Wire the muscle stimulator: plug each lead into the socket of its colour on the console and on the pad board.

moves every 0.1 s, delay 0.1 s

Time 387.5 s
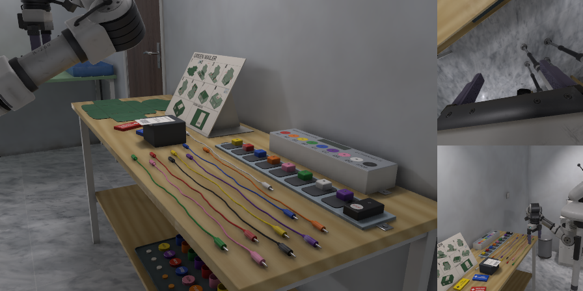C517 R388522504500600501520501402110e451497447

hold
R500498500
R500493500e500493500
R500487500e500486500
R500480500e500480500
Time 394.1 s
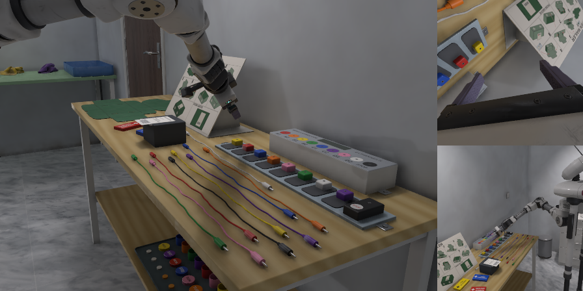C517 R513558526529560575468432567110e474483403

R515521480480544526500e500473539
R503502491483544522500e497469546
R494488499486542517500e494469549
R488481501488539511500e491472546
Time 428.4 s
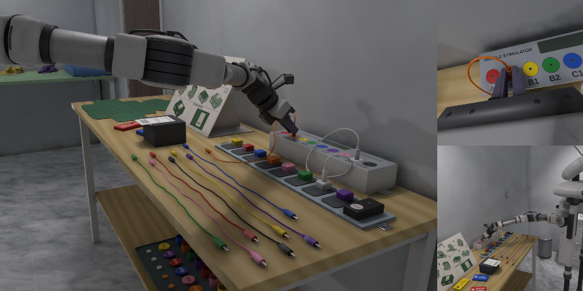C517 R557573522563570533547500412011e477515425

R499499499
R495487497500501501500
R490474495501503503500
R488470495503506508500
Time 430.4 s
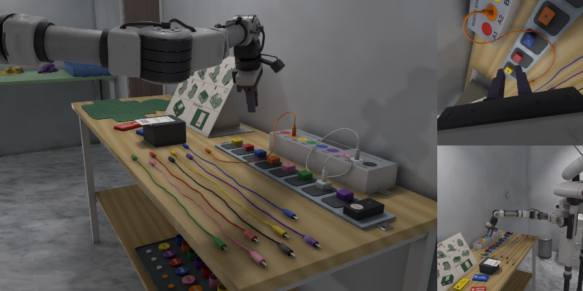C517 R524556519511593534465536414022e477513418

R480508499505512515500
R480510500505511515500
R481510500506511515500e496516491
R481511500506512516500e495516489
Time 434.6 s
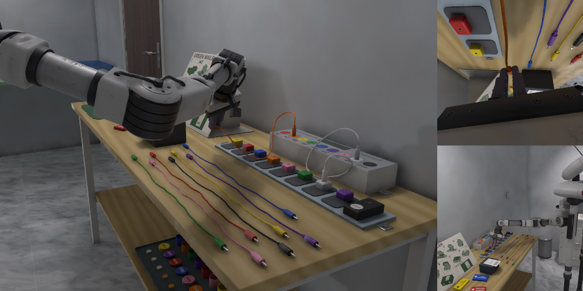C517 R499570526484584551422522441010e472532413

R516483490495488485500e507475499
R517485490495488485500e506476499
R518487489495489485500e505479498
R518488488494489485500
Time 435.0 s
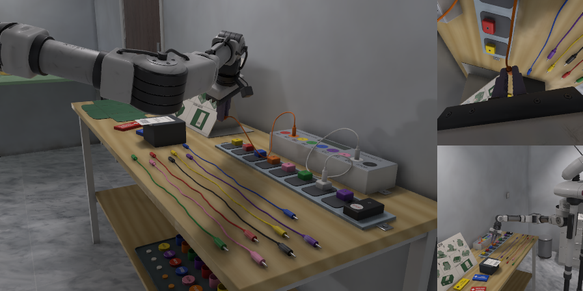C517 R505563522495590542439531427010e475522413

R517489488494488486500
R518490488495488486500
R518492488495489485500
R518493488495489485500
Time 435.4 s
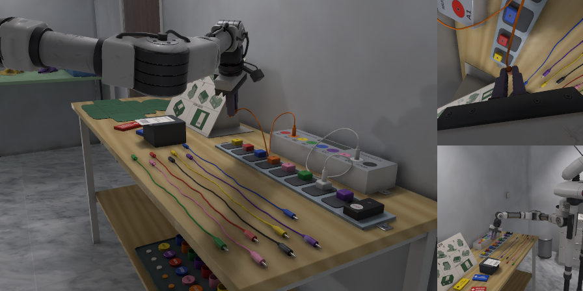C517 R514557516510593535463536414010e476513411

R517494488494488485500
R518495488494488485500e500488492
R517497487495489486500e500488491
R517498487495489486500e499489489
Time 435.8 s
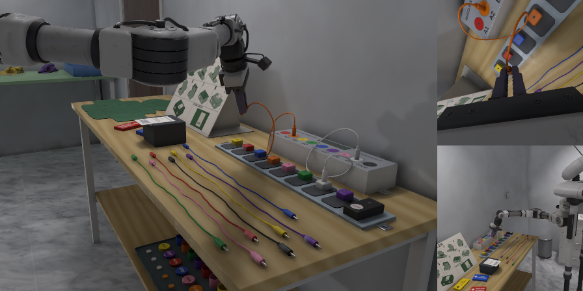C517 R520555512523593530483534408010e476510409

R517499488495488485500
R517500488495488485500
R516503488495489485500
R516504487495489485500
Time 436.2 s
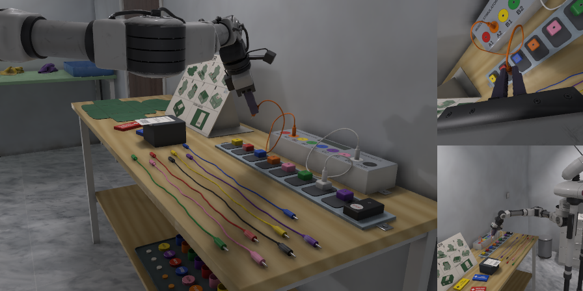C517 R528555506539588528508527404010e475507403

R515506488495488486500
R515508488495488486500
R514511489495489485500e496501486
R512514490495489485500e496502487
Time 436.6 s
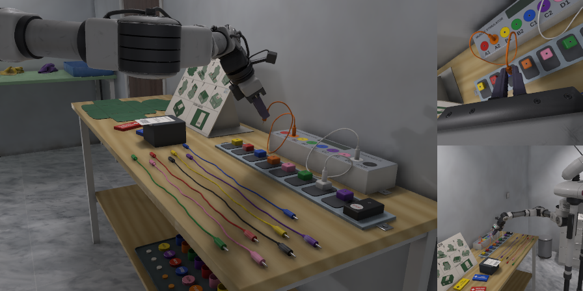C517 R534557501552580529529516406010e474507397

R510519492495489486500e496507489
R508525494495489486500e496512491
R506529496496491489500e497516496
R503531499e498516500
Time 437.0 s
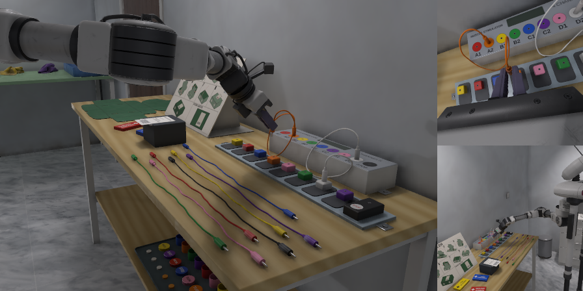C517 R538565498562572532544502410010e473510394

R502524500e499514503
R501512500
hold
hold
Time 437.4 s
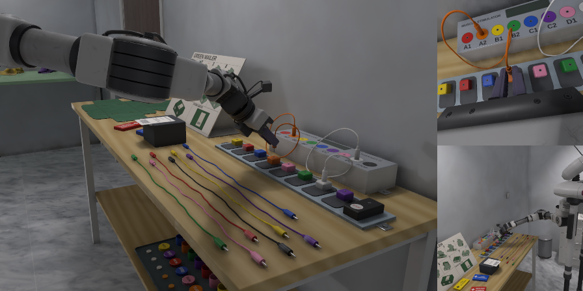C517 R539574497564570533547499412010e472515394

hold
R500504500
R499509500
R499511500
R500510500
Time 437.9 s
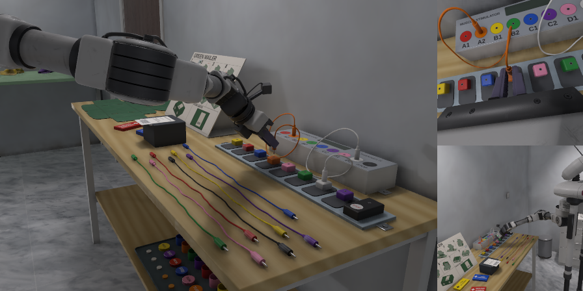C517 R539576497563570533547499412010e472516394

R500511500
R500514500499500501500
R500517500499500502500
R499518500498500503500e501503505
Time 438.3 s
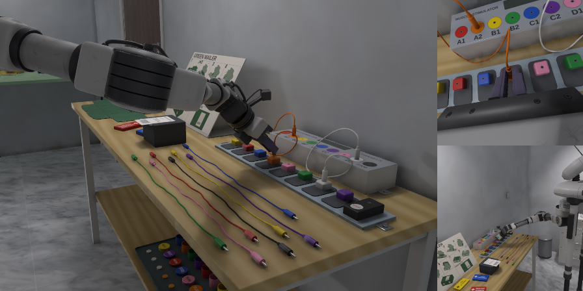C517 R539580497564570533547498412010e471519395

R499517500e501501504
R499513500
R499506500499500502500
R499499500500500501500
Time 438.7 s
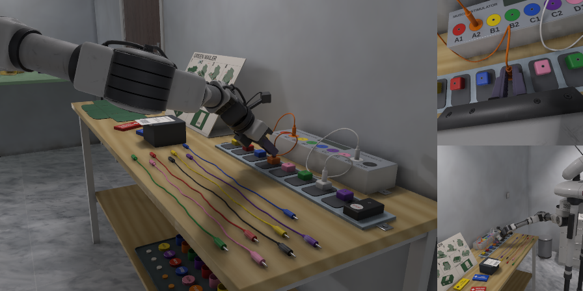C517 R539581497564570533547498412010e471519395

R499497500
hold
R499497500500500500500
hold
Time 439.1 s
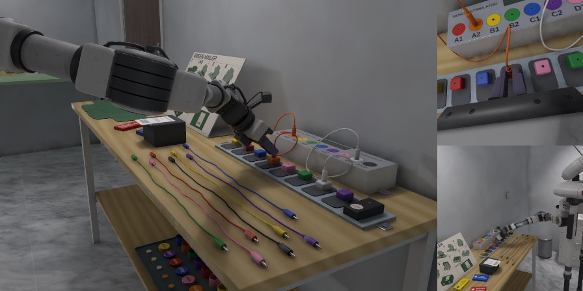C517 R539581497563570533547499412010e471519395

R499497500500500499512
hold
R499497500500500500500
hold
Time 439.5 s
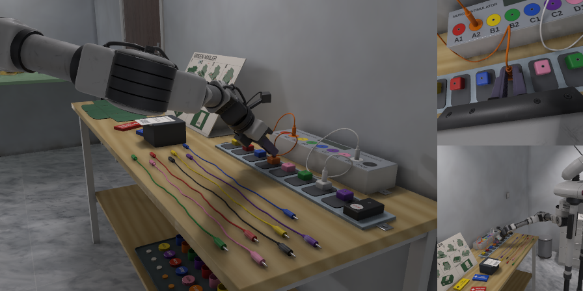C517 R539581497564570533547498412019e471519395

R499498499
R496486498500501501500e501489496
R491473497501502503500e501482493
R488469497503506508500e501482494
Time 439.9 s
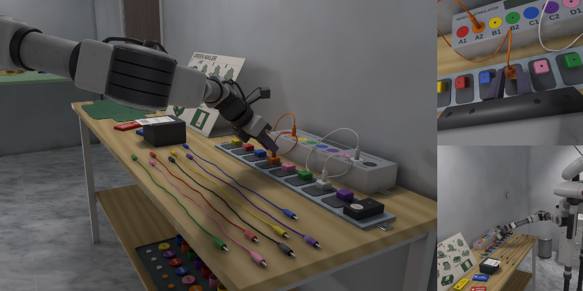C517 R537574497563571532546500411022e472515393

R487474499504510513500e502486500
R485479502504511515500e503488504
R484481505504511515500e503492506
R482485507505512515500e503494507
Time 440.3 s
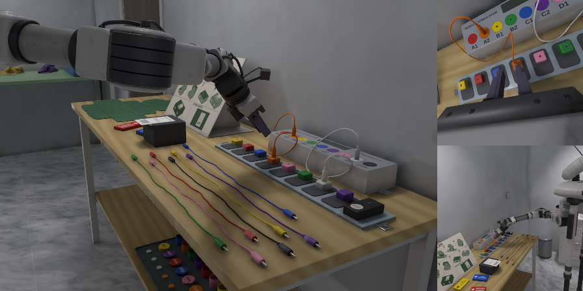C517 R532566497554579529533512406022e472511393

R481488509505512515500
R480490511505511516500
R479492512505511516500
R479494512505512515500
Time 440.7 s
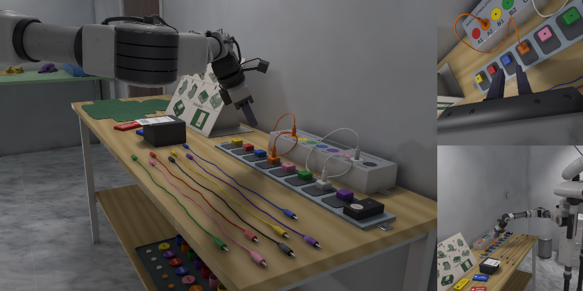C517 R523560501538588528510526404022e474510398

R479496513504512515500
R479498514504511515500
R479499514505511515500
R479500514505512515500e501507509
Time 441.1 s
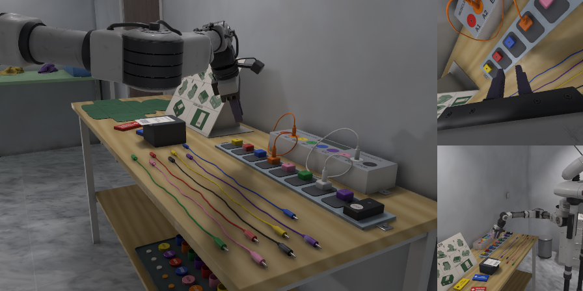C517 R515559507525593528491531406022e475512402

R479501514505512516500e501506509
R480502514505511516500
R480503515505511515500
R479504515505511515500
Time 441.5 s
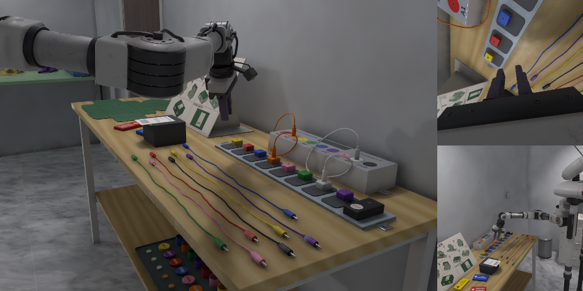C517 R505560513508594533465534413022e475516408

R480505514505512515500
R481506514505512515500
R480507515505511515500
R480508514505511515500
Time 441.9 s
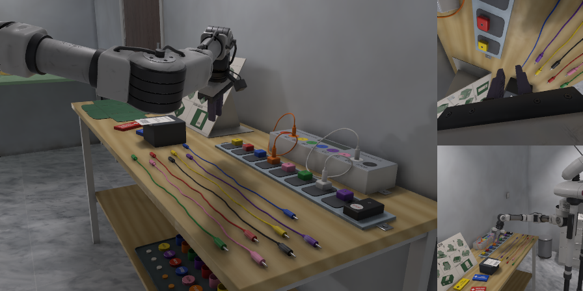C517 R498562519495592539446531422022e474521410

R481508514505512515500e496516503
R481509514505512516500
R482510513505511515500
R482512513506511515500
